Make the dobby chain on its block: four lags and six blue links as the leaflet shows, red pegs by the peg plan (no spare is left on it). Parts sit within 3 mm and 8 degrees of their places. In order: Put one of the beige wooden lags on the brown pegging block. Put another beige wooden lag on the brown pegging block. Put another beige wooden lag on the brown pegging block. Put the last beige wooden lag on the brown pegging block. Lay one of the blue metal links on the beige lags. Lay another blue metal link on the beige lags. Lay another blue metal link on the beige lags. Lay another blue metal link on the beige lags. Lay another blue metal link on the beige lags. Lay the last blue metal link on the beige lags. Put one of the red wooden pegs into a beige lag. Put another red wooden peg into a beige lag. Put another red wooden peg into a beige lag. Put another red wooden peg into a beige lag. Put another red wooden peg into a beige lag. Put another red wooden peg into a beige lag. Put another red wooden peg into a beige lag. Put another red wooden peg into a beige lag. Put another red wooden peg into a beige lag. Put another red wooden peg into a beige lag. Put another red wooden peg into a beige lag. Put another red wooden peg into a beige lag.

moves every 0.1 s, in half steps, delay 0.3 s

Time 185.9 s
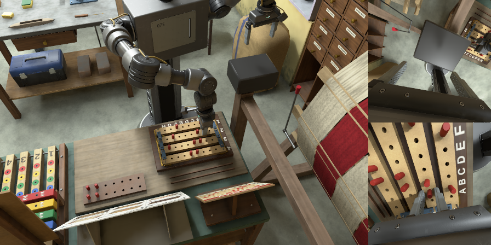C551 R517767456500600500477500597025e461672450 L574685511500600500408500460110e595614572

R496468498
R486466493
R469470482e470472493
R441482465e444478482
R416496453e422488473
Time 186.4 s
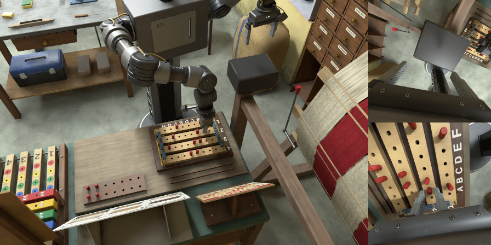C551 R516762456500600500477500597025e459668450 L574685511500600500408500460110e595614572

R397504443e405498470
R392506438e399498473
R391506437e396498478
R391504437
R391504440
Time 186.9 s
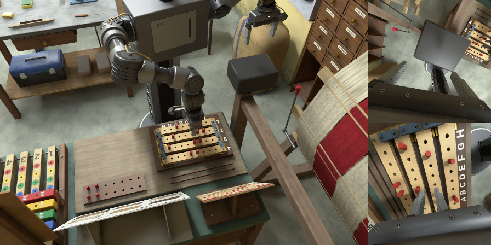C551 R499759446500600500477500597025e440665444 L574685511500600500408500460110e595614572

R390504439
R391506437
R391506437e414500505
R392506438
R392504438499498502500
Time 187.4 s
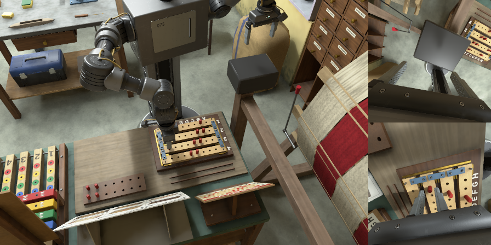C551 R473760430500600500477500597025e416666442 L574685511500600500408500460110e595614572

R392506438
R392506438e432522510
R391508440500500500500
R391506440
R392506438
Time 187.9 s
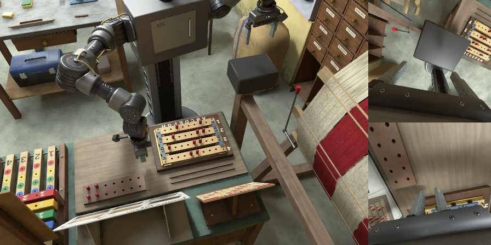C551 R447762415500600500476500597025e397668444 L574685511500600500408500460110e595614572

R396504440
R405506445
R416504453
R429504459
R442504468
